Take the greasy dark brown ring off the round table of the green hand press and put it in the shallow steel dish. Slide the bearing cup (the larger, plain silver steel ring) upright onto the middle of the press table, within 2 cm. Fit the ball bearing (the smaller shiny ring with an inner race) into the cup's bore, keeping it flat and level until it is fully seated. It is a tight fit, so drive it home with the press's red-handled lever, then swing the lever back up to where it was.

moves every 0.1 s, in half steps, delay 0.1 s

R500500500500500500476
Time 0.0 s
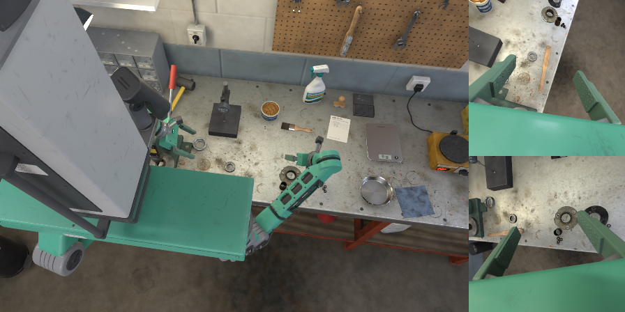C564 R569824405476584549597522510104e517808319 L459808411568573498501497400104e384783326

R492500500497504497500 L497500497506504500500
R480500501494510492500e491500497 L491500492514510502500e497518489
R459500503491516489500 L480504484526520505500e492522476
R439498503488522486500 L472506477540528507500
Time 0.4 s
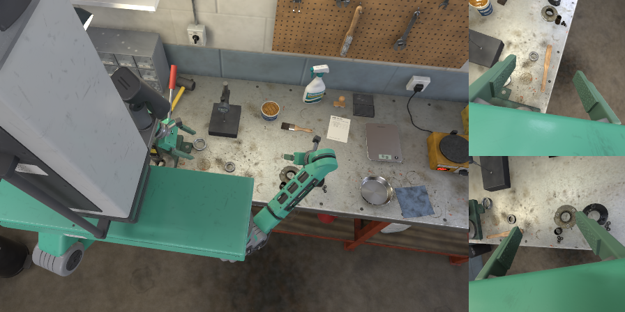C564 R566824406481586548598519504093e515809318 L458808410567574500496504400104e383784325

R422496504488528486500 L464506471548536510500
R411492504490530485500 L459504467553542511500
R405492507491530483500 L461504469553542514500
R403492507494528483500 L464500474554542515500
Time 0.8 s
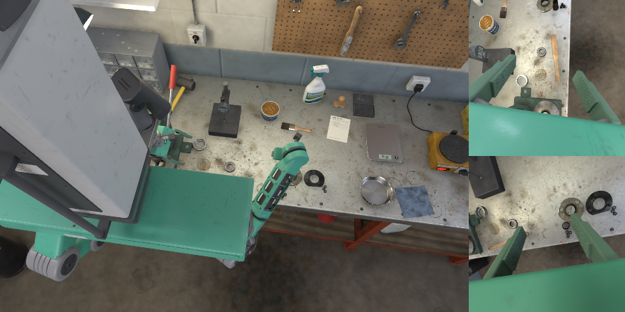C564 R550822407499590543598508484080e505812313 L451809404564577509469536412104e380788315

R401492509499526483500 L467498477556540517500
R401490509502524483500 L465502476556540517500
R398490509507520484500 L459506470553542520500
R400490510509518484500 L457508473553542522500
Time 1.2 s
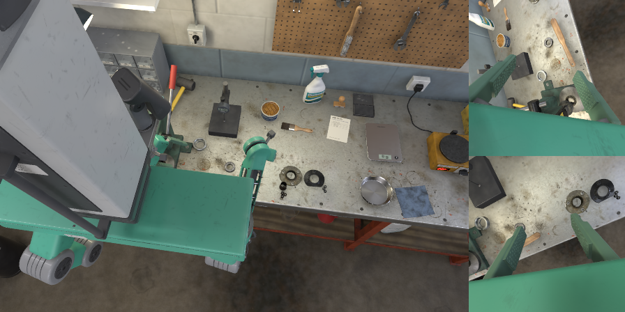C564 R530820408519589541594496466080e498812305 L443809399559578522442560444104e375790303

R398488512515514484500 L454508476550542525500
R397488513518512484500 L450510477549542530500
R396486514524508487500 L447508483548542534500
R397486516526506486500 L444508489546540535500
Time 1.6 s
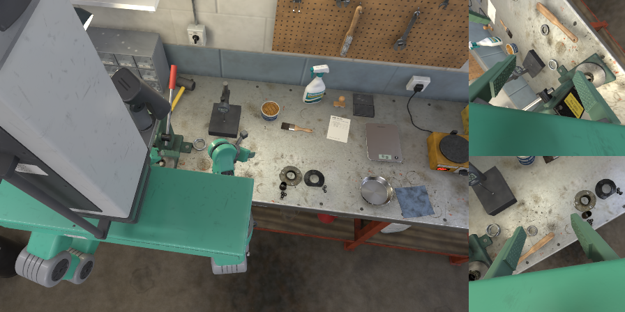C564 R509818411534581547589489456080e498813299 L434811394552578534420559488104e370790289

R394484516531502488500 L440508496544540538500
R396484517534500490500 L438510505541538541500
R400484516535498495500e507498498 L438510513538540544500e508546486
R409486515532498498500e507496501 L440510517535540547500
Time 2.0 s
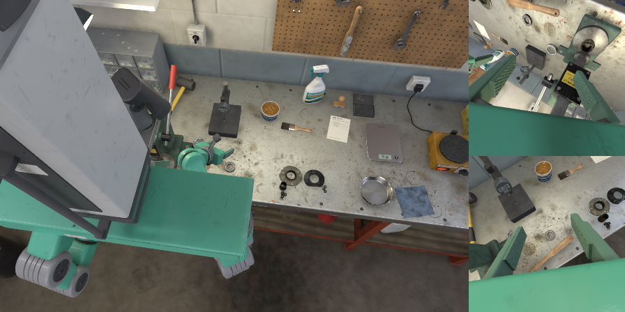C564 R487814414541566563587492452080e500813298 L421813394542579545409532527104e369789279

R430488513525496499500e504496504 L443508523534540548500
R448492509518496501500e503498503 L438510522531540551500
R472498504511498500500e503502500 L441508524528538551500
Re500502500 L443506526527538553500
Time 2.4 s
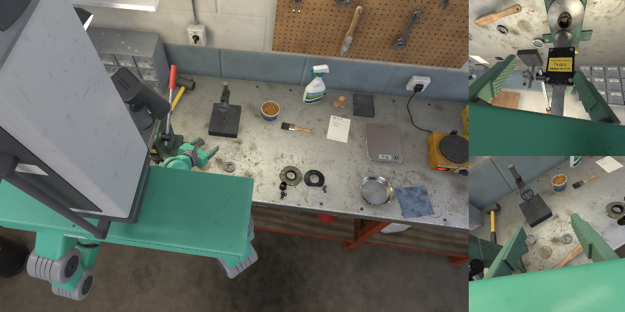C564 R474812416540554574588499453080e501812299 L409814398528579554417492555104e371794277

R499500501501500501500 L441506524524540556500
L443508523520540555500
R500500500 L444508524516540556500e513496498
Re500500500 L443508523514538558500
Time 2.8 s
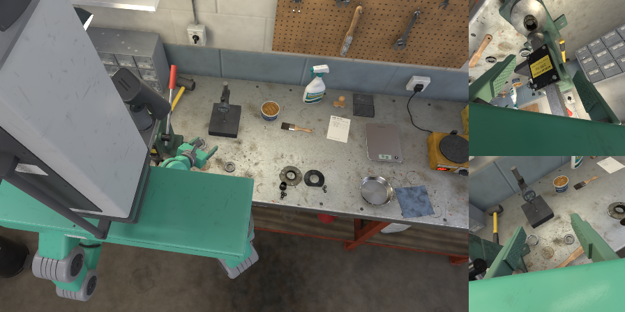C564 R473812416540553575588500453080e501812299 L398816402516578560442458570104e374796276

L443506520512538558500e511498500
Re499508501 L443508520509540558500e507498498
Re499502501 L444504521506540561500e513504507
L443510520503538561500
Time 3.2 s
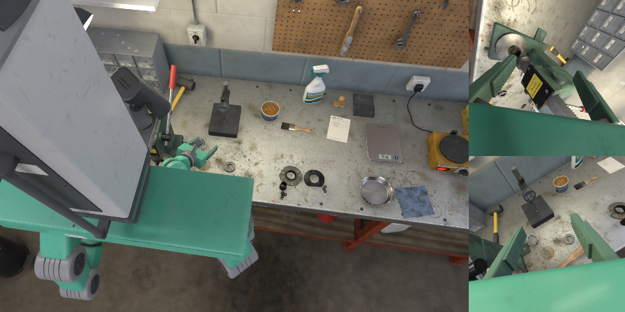C564 R473812416540553575588500453080e501812299 L385817407500576565490436576104e377795276

L446504523502538559500
L445506520498538558500
R500500500 L447506519495538561500
L445506520493538562500
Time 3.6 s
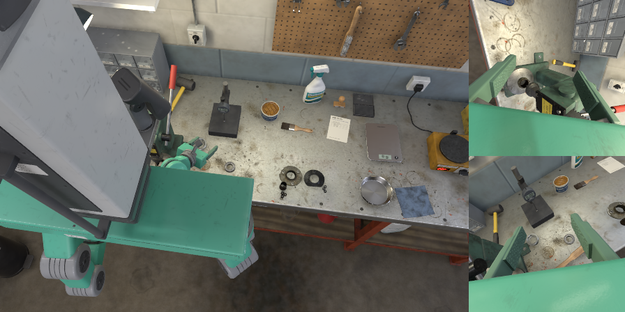C564 R473812416540553575588500453080e501812299 L374819412487573567538442572104e379798278

L447506519492536561500
L447504519489536558500
L448504517486534558500
L452504518485532554500
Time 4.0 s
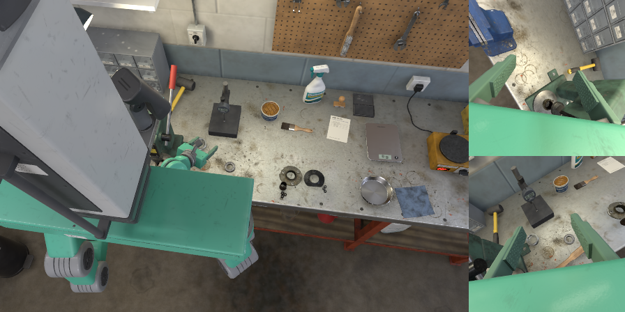C564 R473812416540553575588500453080e501812299 L363820416474569567575471559104e381800281

L464502512487526543500
L476502508488518530500
L487502502492510517500
hold
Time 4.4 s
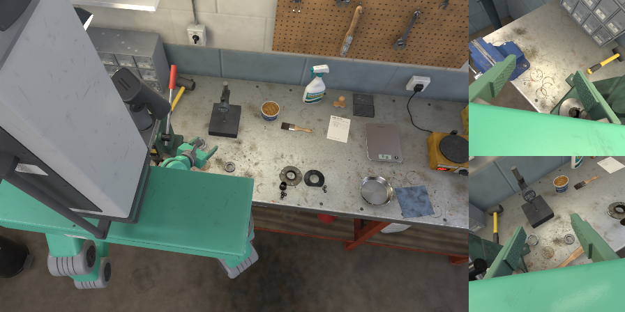C564 R473812416540553575588500453080e501812299 L356820418466567566588499547104e383802285

hold
hold
B497501505
B489502518
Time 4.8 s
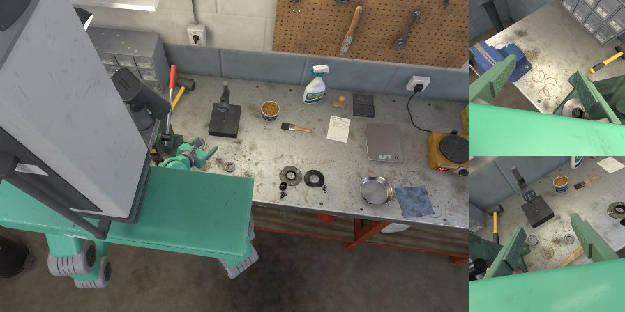C564 R473812416540553575588500453080e501812299 L356820418465567566589500546104e383802285

B478504535
B467505551
B460507562
B457507567
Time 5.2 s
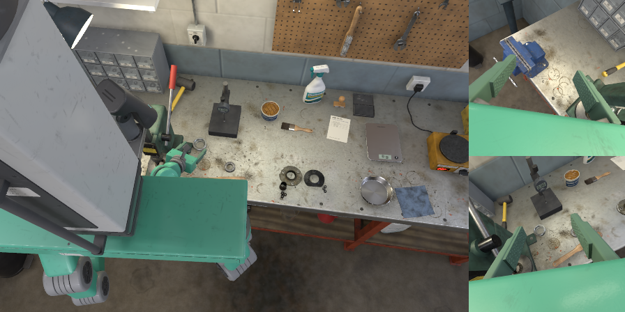C564 R458812410531553579593500463080e500812296 L341820398458567562583500556104e383802272

B456507569
B459506564
B466505554
B475504540
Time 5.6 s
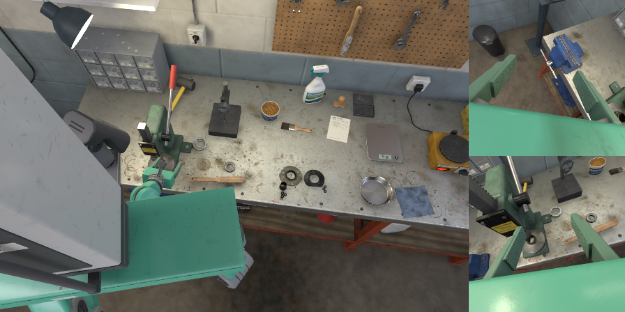C564 R434812393516553583598500482080e497812291 L322820359447567553571500571104e387802244

B486502523
hold
hold
hold
